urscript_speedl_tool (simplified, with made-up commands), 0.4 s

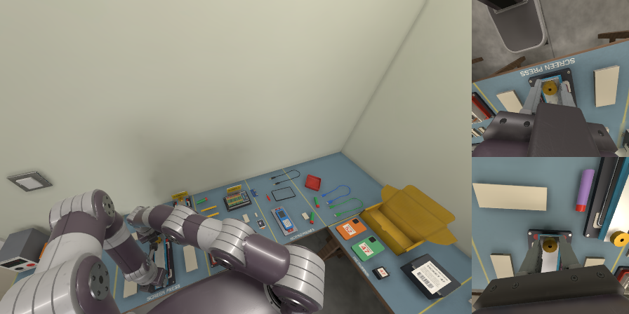R -365 837 311, 1 100 0, 83 -1 56, 35. L -306 838 149, 1 100 0, -99 1 10, 35. Base. Camera 889, 0 69 72, 100 0 0

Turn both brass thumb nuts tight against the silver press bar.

right: speedl(in_tool([0.000, -0.002, 0.000, 0.01, 0.00, -0.06]), a=5)
right: rq_move(198)
left: speedl(in_tool([-0.002, -0.002, -0.001, -0.01, 0.00, -0.06]), a=5)
left: rq_move(199)
set_base([0.000, 0.000, 0.000])
